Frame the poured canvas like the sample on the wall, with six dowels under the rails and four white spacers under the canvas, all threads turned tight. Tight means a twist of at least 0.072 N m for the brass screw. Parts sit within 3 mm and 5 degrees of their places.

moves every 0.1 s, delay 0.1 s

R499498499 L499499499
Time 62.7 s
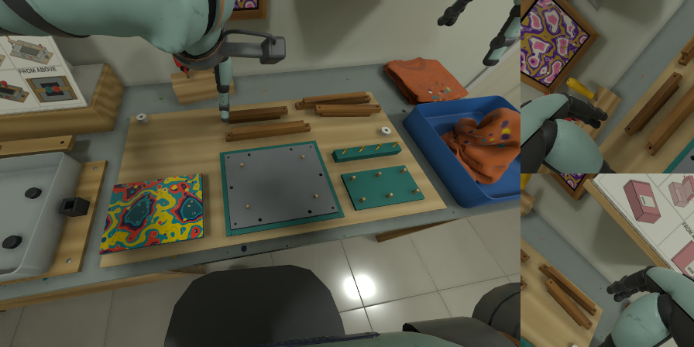C561 R570534323500600500492500600081t513490603i518589604m503590605e626517254 L486558321500600500508500400080t513510603i518411604m503410605e413518290

R499495498 L499495498e500491496
R499487497501500500500e500492501 L499487497501500500500e501474490
R499479496e500484501 L499478496e501462485
R499474495e499478501 L499473496e502459484
R499470497e498477503 L499471498e503460484
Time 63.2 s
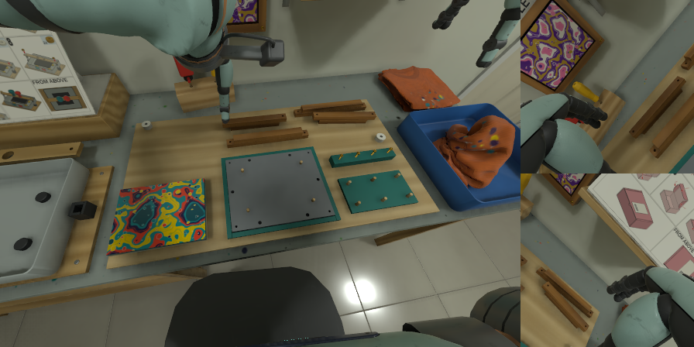C559 R570535327499600501492499600081t513490603i518589604m503590605e625521259 L485558326500600501508501400080t513510603i518411604m503410605e413513290

R499473499e497479504 L499474500e503466487
R499478501e498482503 L499478501e503473490
R499481502e498483503 L499481501e503477492
R498483501e499484502 L499483500e503478493
R498484500e499484501 L499485499e503478494
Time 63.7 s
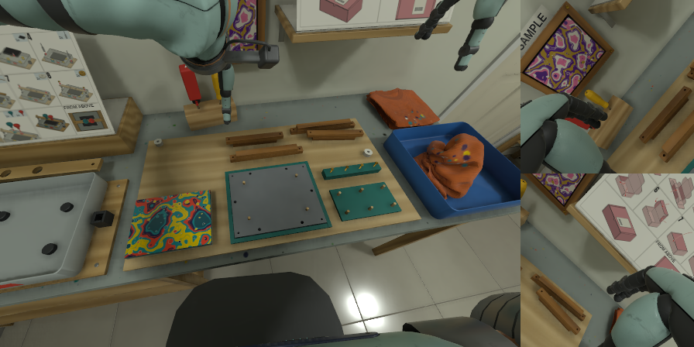C556 R569536334499600500492500600081t513490603i518589604m503590605e624521266 L485560332500600500508500400080t513510603i518411604m503410605e414508289

R499489499500500500500e500486501 L499490499e503482496
R499497499 L499496499e502492499
R499500500 L499500500499500500500e502498500
Le500501500
hold
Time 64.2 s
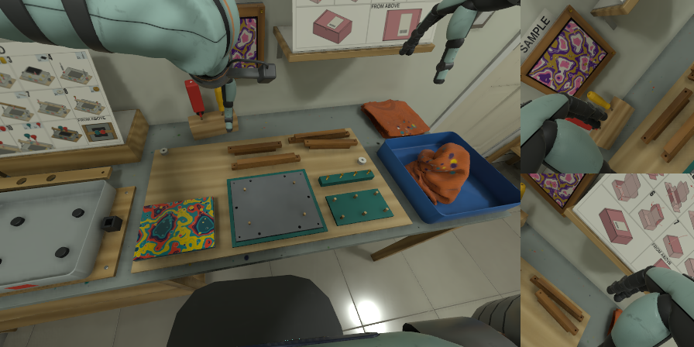C555 R569539337499600500492500600081t513490603i518589604m503590605e624524269 L484563335500600499508499400080t513510603i518411604m503410605e415508291

hold
B501497502
B503486508
B506472516
B509461522
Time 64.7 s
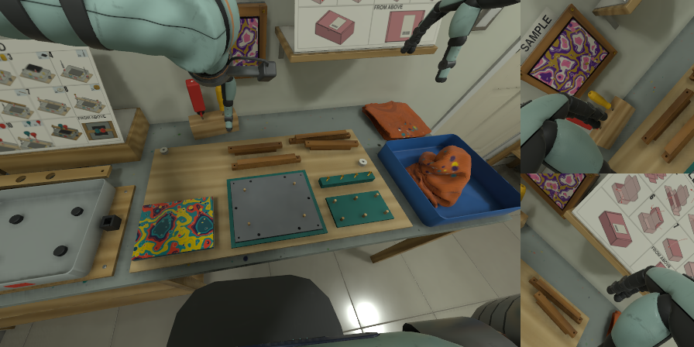C555 R570538337500600501492499600081t513490603i518589604m503590605e627524270 L485563336501600500508500400080t513510603i518411604m503410605e418508292

B509458523
B508464519
B505479512
hold
R484493494500500498500 L485497495501500498500
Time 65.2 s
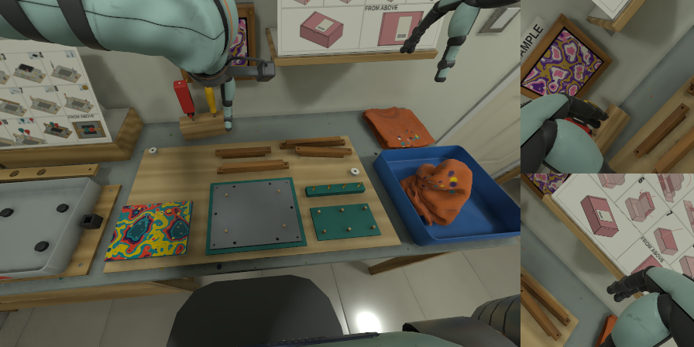C555 R567540336498600500492500600081t513490603i518589604m503590605e619523268 L483563334499600499508499400080t513510603i518411604m503410605e410508289

hold
R501498499
hold
hold
hold
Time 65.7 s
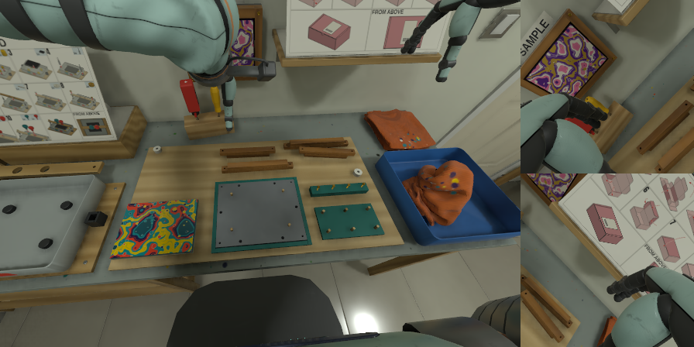C555 R569539337499600500492500600081t513490603i518589604m503590605e623524269 L484563335500600500508500400080t513510603i518411604m503410605e414508290

hold
hold
hold
R498509502500498500500t500505501i500495501m500494500 L491504497500501500500
R498521507500496500500t500511501i500489501m500489500 L481509495500503500500
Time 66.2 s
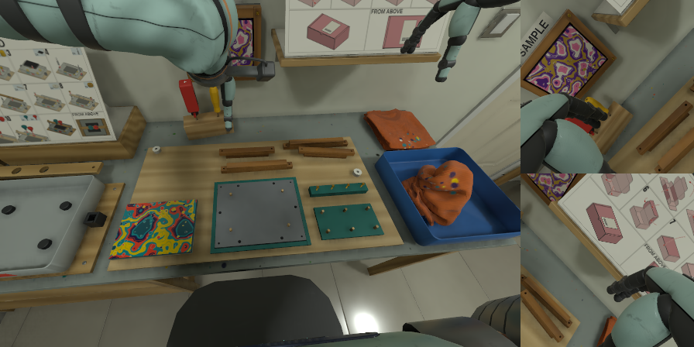C555 R569541337500600500491500600081t513491604i518588605m503588605e624524269 L483564335500600500507500400080t513510603i518411604m503410605e413508290

R494531511500495500500t500511501i500488501m500488500 L469515492500504500500
R491538513500493500500t500512500i500489500m500488500 L459519490500505500500
R489544510500492500500t500511500i500489500m500488500 L454521489500506500500
R488546506501492500500t500511500i500489500m500488500 L454521489500506500500
R489546501501492500500t500512500i500489500m500488500 L455521489500506500500
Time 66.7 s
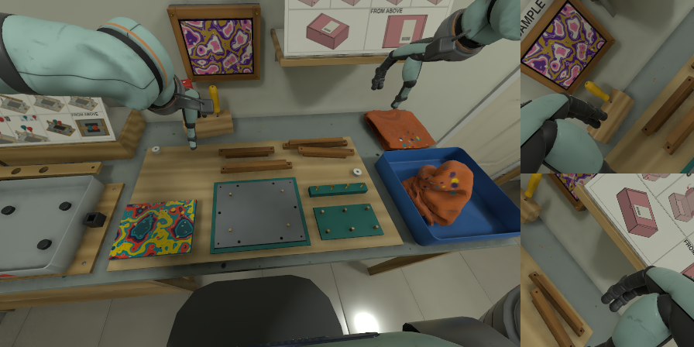C555 R564566343500600500477500597044t513510605i518567606m503567605e625532272 L460576330500600501496501400080t513510603i518411604m503410605e392518280

R490547498501491500500t500511500i500488500m500488500 L456521489500506500500
R489546493500491500500t500510500m500489500 L456522489500505500500
R488545487500492500500t500508500i500494500m500495500 L455522489499505501500
R488545483500492500500t500504500i500496500m500497500 L455522489499506501500
R488543481500492500500t500501500 L456521490500506500500
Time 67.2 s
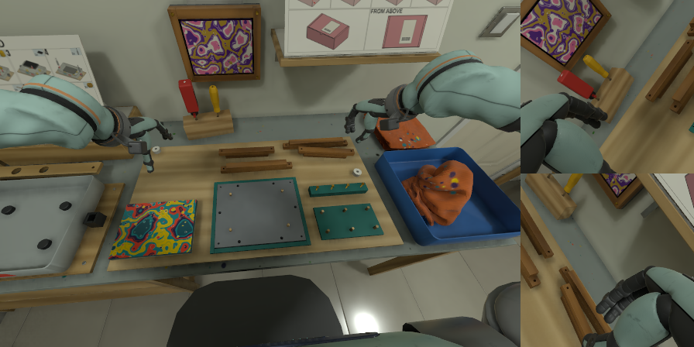C555 R558589339500600500463500593021t513522605i518556606m503556605e626541272 L437588325500600500486500401080t513510603i518411604m503410605e374527259

R489542477500493500500t500505499i500495499m500497499 L455521490500506500500
R489540474500493500500t500502500i500499500m500499500 L455521489500506500500
R489538472500493500500i500501500 L457521490500505500500
R489538470500493500500 L460520491500505500500
R489536468500494500500 L468515492500504500500
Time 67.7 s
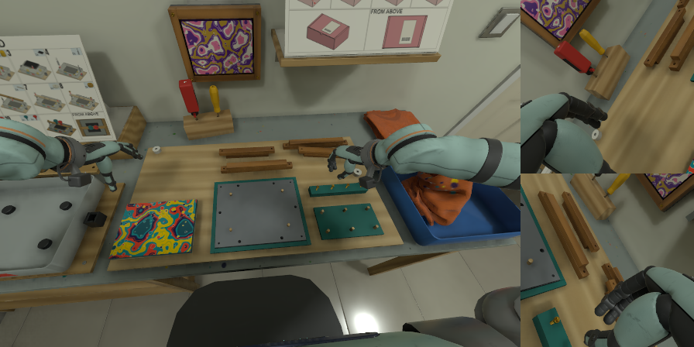C555 R552614324500600500449500586017t513524605i518554606m503554605e628551271 L412601320501600500475500403080t513510603i518411604m503410605e368529240

R490534467500494500500 L478510494500503501500
R491530469500494500500 L489505497
R492526474500495500500 L497500499
R496524485
R499522495
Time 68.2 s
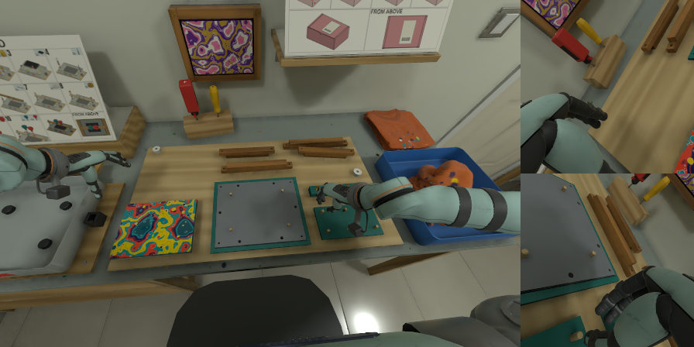C555 R548629311500600500443500582018t513524605i518555606m503554605e628564268 L407603319500600500473500404080t513510603i518411604m503410605e368529237

R500516499
R500509499
R501504499
hold
hold
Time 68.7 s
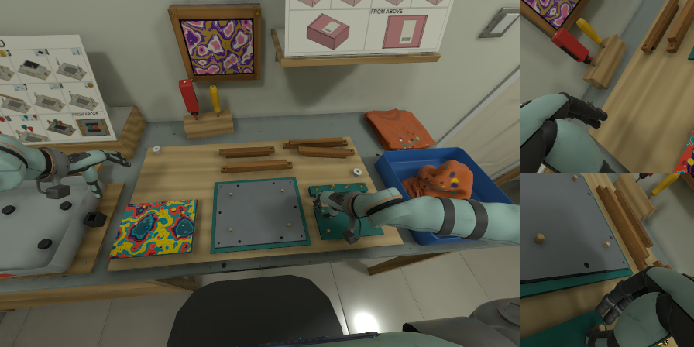C555 R548635311500600500443500582018t513524605i518555606m503554605e627568267 L408603319500600500473500404080t513510603i518411604m503410605e368529237

hold
hold
hold
R501497499 L501498498
L501497498
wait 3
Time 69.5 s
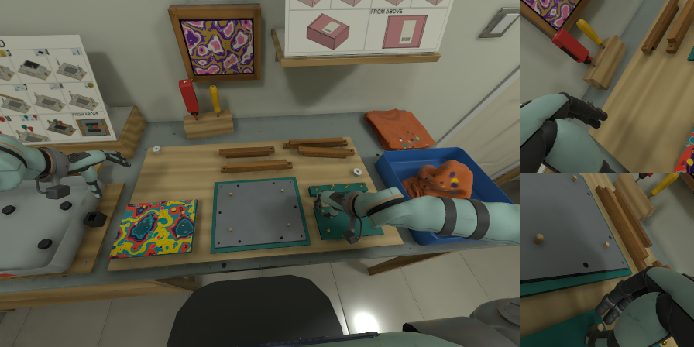C555 R548634311500600500443500582018t513524605i518555606m503554605e628567267 L408603318500600500473500404080t513510603i518411604m503410605e368529237

R501501500t500506500i500494500m500495500
R503504500
Rt500506500i500494500m500494500
Rt500503499i500497499m500498499
Rt501507498i500495498m500497499
Rt500502499i500498499m500499499
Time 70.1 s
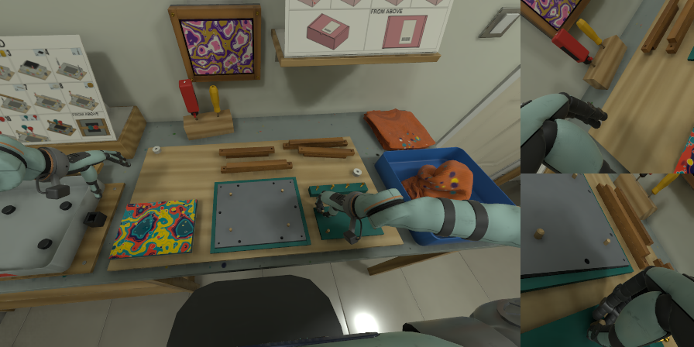C555 R549635311500600500443500582004t513531604i518548605m504548605e628568267 L408603318500600500473500404080t513510603i518411604m503410605e368529237

Rt500505498i500497499m500498499
R500498499t500507498i499495499m500497499
R500492499
R498485500m500497499e500490505
R484485505t501506498m500496499e493502516
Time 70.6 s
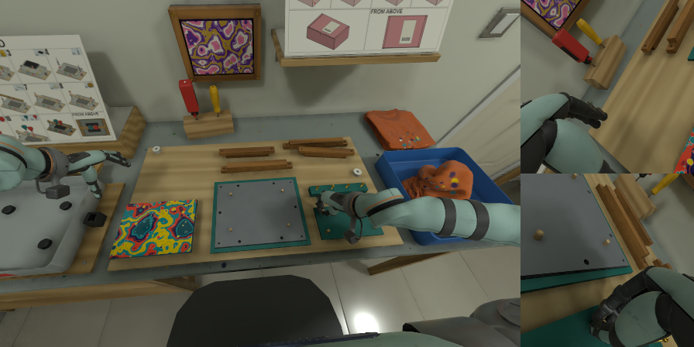C555 R548632311501600500443500582000t513534604i517544605m503548605e628566267 L408603318500600500473500404080t513510603i518411604m503410605e368529237

R468489510e483520526
R458494512501500500500t500505498i500497499e473530532
R452496512e466532535
R450497509t500504499i500498499m501498499e460532534
R449498506502500501500t500503499e457529531
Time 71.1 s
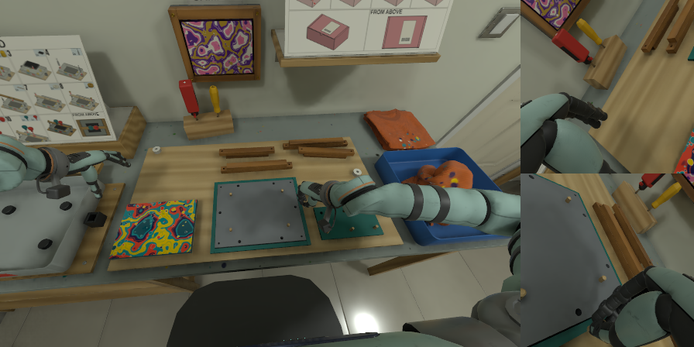C555 R528630317501600501443500582000t513534603i517544605m503547605e612580284 L408603318500600500473500404080t513510603i518411604m503410605e368529237

R449498503i500499500
R449498501t500503499
R449499498501500500500i500499500
R450499495502500500500t499502500
R451498491
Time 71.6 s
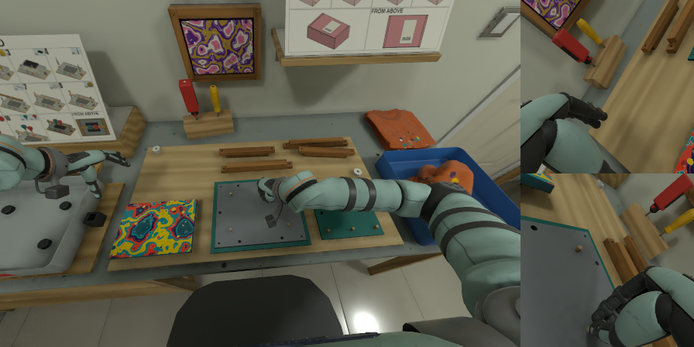C555 R497630318501600503443498582000t513534604i517544605m504547605e585592297 L408603318500600500473500404080t513510603i518411604m503410605e368529237

R451498489502500501500t500502500i500500499
R452499486t500501499i500501500m500498499e451509505
R456499485
R466500487t499500500i500501501
R478501490501500501500t500502500i500499500
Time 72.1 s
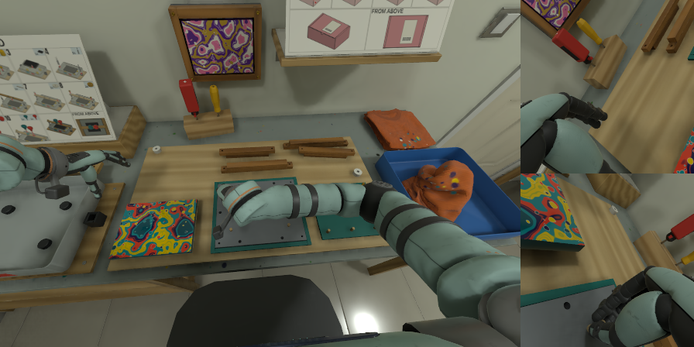C555 R474630312501600504443497582001t513533604i518545605m504547605e560597298 L408603318500600500473500404080t513510603i518411604m503410605e369529237

R490501494t500503499
Ri500498499m500498499
hold
Rt500502500i500499500
Rt500503499
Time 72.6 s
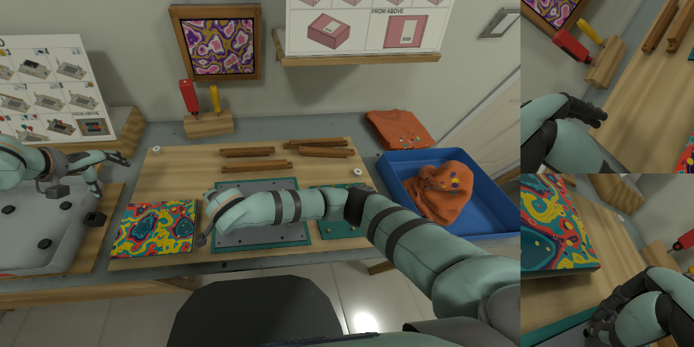C555 R470631310500600505443496582000t513533604i518545605m503547605e557598298 L408603318500600500473500404080t513510603i518411604m503410605e368529237

hold
R501499499499500501500
R503501499498500502500t499501500
R504501499498500502500
R502501500
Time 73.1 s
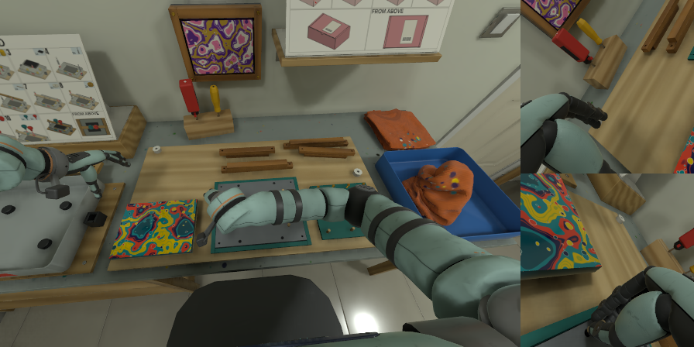C555 R471631310498600503443496582001t513532604i518545605m503547605e559598297 L408603318500600500473500404080t513510603i518411604m503410605e369529237

R501501500499500500500i500500499
R501500500t500501500i500501500m500499500
R501500500
R501500500
R501501500
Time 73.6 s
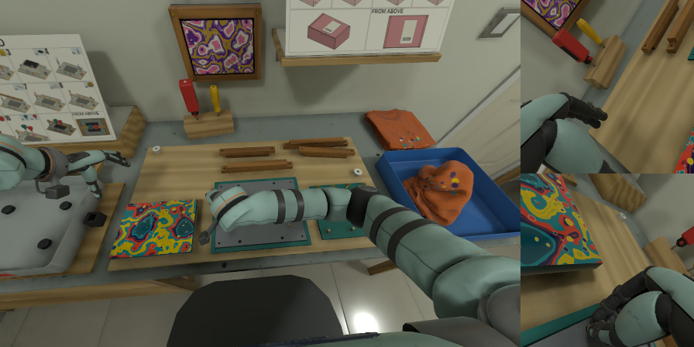C555 R471633311498600502443497582002t513532605i518546605m503547605e559599297 L408603318500600500473500404080t513510603i518411604m503410605e369529237

R501501499
hold
hold
R501499499
hold
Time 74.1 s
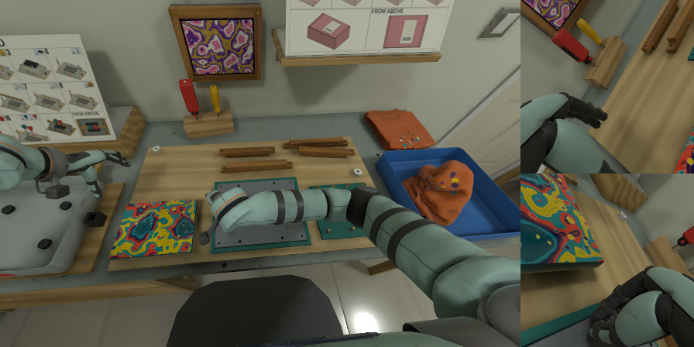C555 R471633311498600502443497582002t513532605i518546605m503547605e559599297 L408603318500600500473500404080t513510603i518411604m503410605e369529237

R501499499
hold
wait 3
R501501499t500500499m500499500
R501503499t500501500m500499500
R501502499t500499500i500501500m500501500
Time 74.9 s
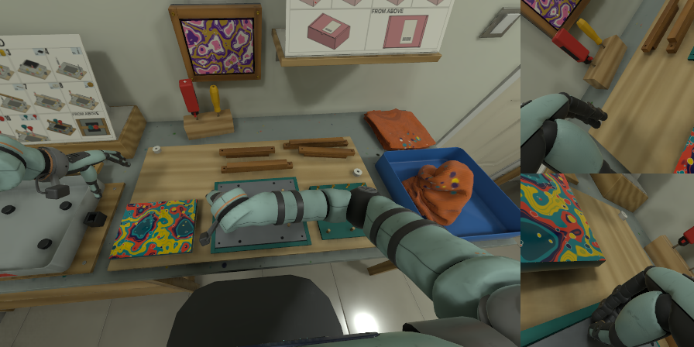C555 R471634311498600502443497582002t513532604i518546605m503547606e559599297 L408603318500600500473500404080t513510603i518411604m503410605e369529237

Rt500498500i500502500m500502500
Rt500497500i500503500m500503500
R501499499t500496500i500504500m500504500
Rt500493500i500507500m500506500
R501497499
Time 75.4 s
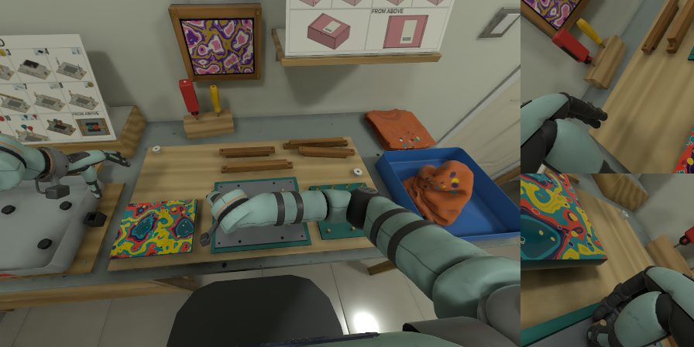C555 R471635311498600502443497582014t513526605i518552605m503553606e559599297 L408603318500600500473500404080t513510603i518411604m503410605e369529237

R501490499
R504483500500499500500t500499500
R518486506500497500500e518489508
R533493512500494500500
R544497514500492500500
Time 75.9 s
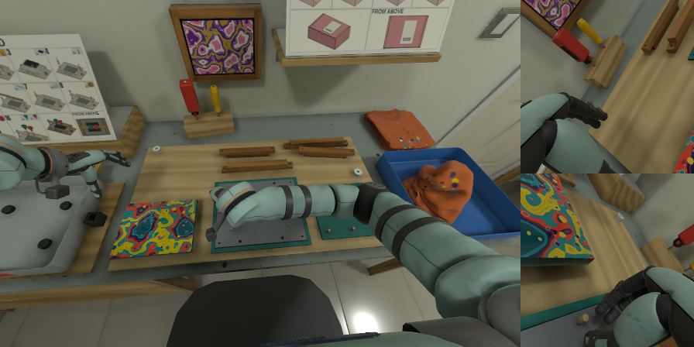C555 R478630313498600502439497579018t513524605i518554605m503555606e568595299 L408603318500600500473500404080t513510603i518411604m503410605e369529237

R550499513500491499500
R552500509500491499500
R553500505499491500500
R552500500499491499500
R552500495499491499500
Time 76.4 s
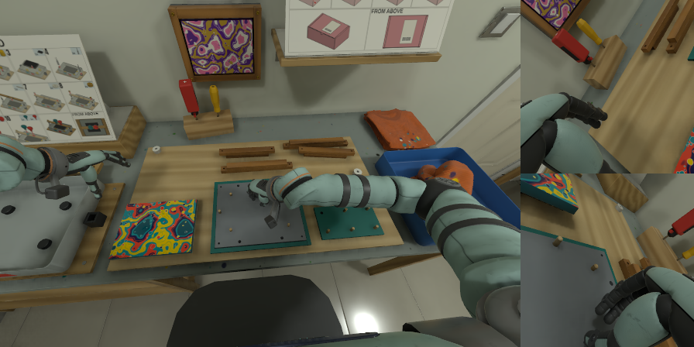C555 R505630318498600501426498568018t513524605i518554605m503555606e598586294 L408603318500600500473500404080t513510603i518411604m503410605e368529237

R551500490500490499500e548470477
R551500486500490499500
R549501481499491499500
R547501477499491499500
R545501473499491499500
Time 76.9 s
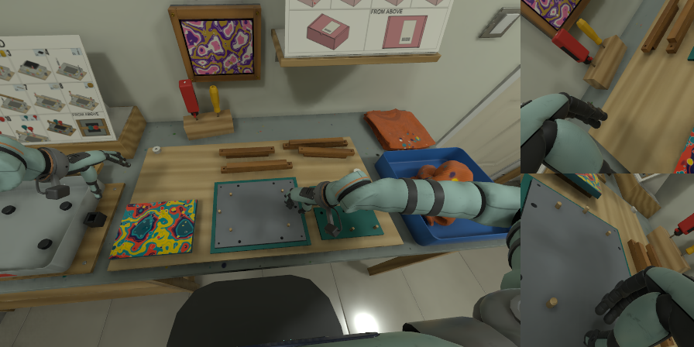C555 R532631309499600501415499553018t513524605i518554605m503555606e621569278 L408603318500600500473500404080t513510603i518411604m503410605e368529237

R542500470499492499500
R537500471499493499500
R530502475499494500500
R517506485499496500500
R506508494
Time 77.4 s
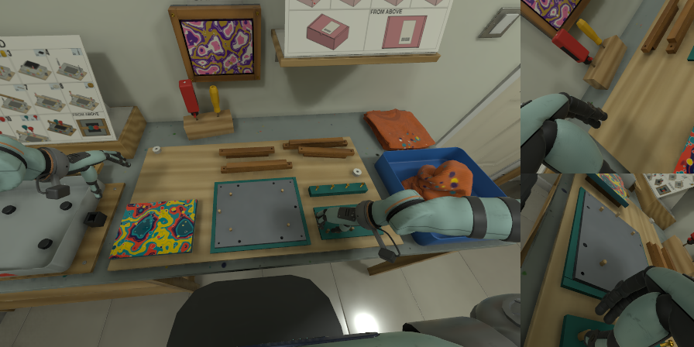C555 R550633296500600500409500542018t513524605i518554605m503555606e631553264 L408603319500600500473500404080t513510603i518411604m503410605e368529238

R501506498
hold
hold
hold
hold
hold
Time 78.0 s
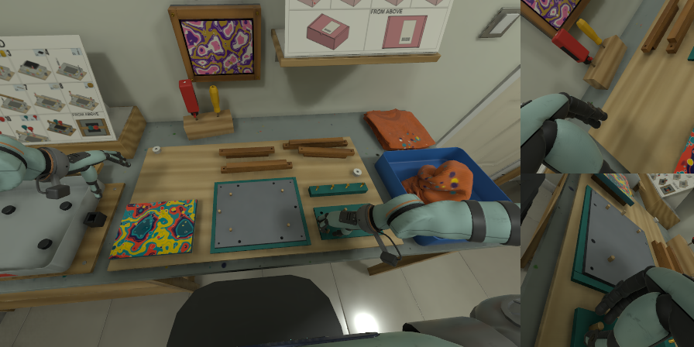C555 R550634296500600500409500542018t513524605i518554605m503555606e631554264 L408603319500600500473500404080t513510603i518411604m503410605e368529237

R499499500
hold
hold
hold
R501501500t500506500i500495500m500494500
R502503501
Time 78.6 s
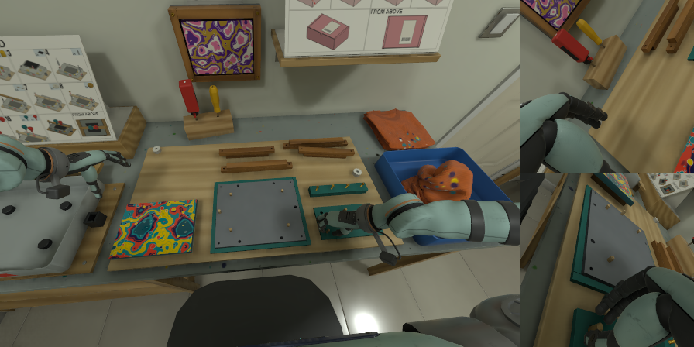C555 R550634296500600500409500542018t513524605i518554605m503555606e631555264 L408603319500600500473500404080t513510603i518411604m503410605e368529237

Rt500506500i500495500m500494499
Rt500501500i500498500m500498499
Rt500505498i500497499m500497499
Rt500502500i500498500m500498500
Rt500503500i500498500m500499500
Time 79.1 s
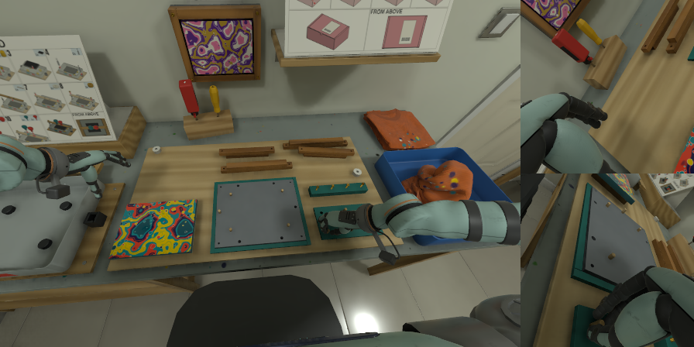C555 R550635297500600500409500542003t513532604i518548605m503547605e630555264 L408603319500600500473500404080t513510603i518411604m503410605e368529237

R500498499t500505498i500497499m500499499
R500492499t501509496i499494497m500498498
R499486501t501507497i499496498m500498499
R489487511501502500500t500506498i500496499m501496499
R477490523501503500500
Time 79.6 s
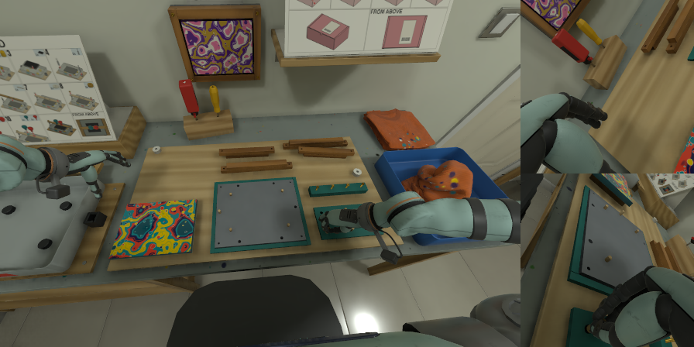C555 R549632298500600500410500543000t513535603i517545604m503548605e630554266 L408603319500600500473500404080t513510603i518411604m503410605e368529237

R469494531501503500500
R465495535501504501500t500506498m500496498
R463496534501505501500
R461498531501505501500
R459499529501505501500
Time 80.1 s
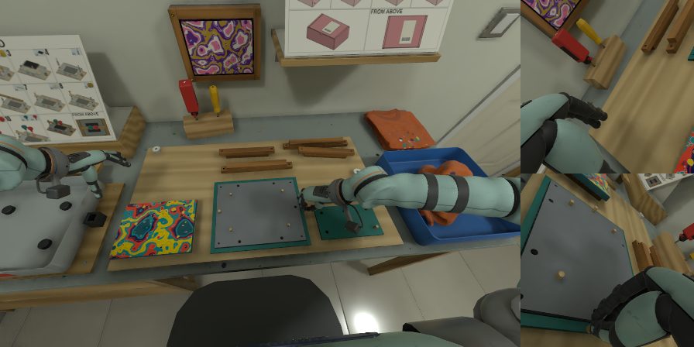C555 R531630315500600501413499549000t513535603i518544604m503547605e618568283 L408603318500600500473500404080t513510603i518411604m503410605e368529237

R458499527502505500500
R456498524502505500500
R455499522502505501500
R453499519502505501500
R453499515502505501500t499505499i499499500m500495498e454512522
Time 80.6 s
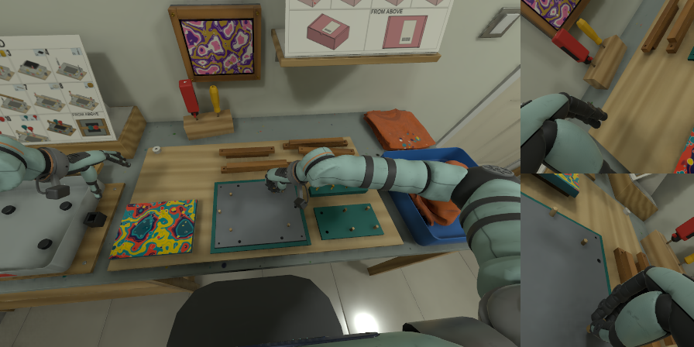C555 R507630329499600503418498557000t513535603i518544604m503547605e596579299 L408603318500600500473500404080t513510603i518411604m503410605e368529237

R452499511502505501500t499504499
R454499508502505501500
R464500504501504501500t499503499m501497499
R477502501501503501500t499502499i500500499m501498499
R489501499t499500500i500501500
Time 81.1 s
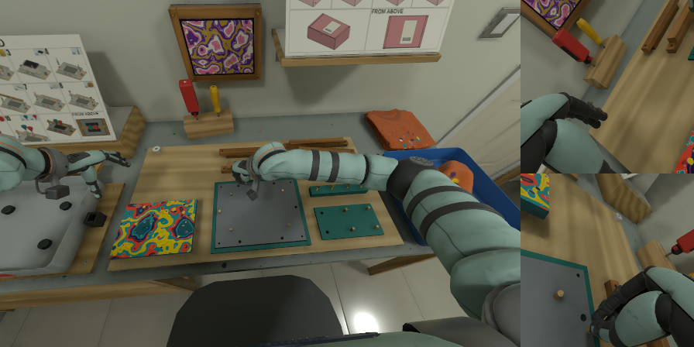C555 R484631335499600504423496564000t513535604i517544604m503547605e576584305 L408603318500600500473500404080t513510603i518411604m503410605e369529237

Ri500502500
hold
hold
Ri500499500
Rt499502499
